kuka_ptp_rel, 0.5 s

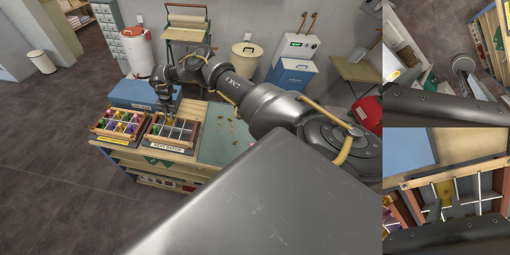R joints 85 15 -126 51 -57 19 1, 648 -272 964, 0 0 -100, -75 -66 0, 24. L joints -15 134 20 108 -74 39 127, 415 481 1358, 0 0 -100, 0 -100 0, 110. Torso joints 919. Base. Head -36 53. Camera 111 -44 1607, 49 -36 -80, -59 -81 0

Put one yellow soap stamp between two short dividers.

R: PTP_REL {A1 -1.39, A2 -0.86, A3 -0.43, A4 -2.16, A5 0.77, A6 0.46, A7 -0.56}
R: GRIP(17.9)
L: PTP_REL {A1 -0.18, A2 0.08, A3 0.02, A4 -0.17, A5 0.06, A6 0.03, A7 -0.05}
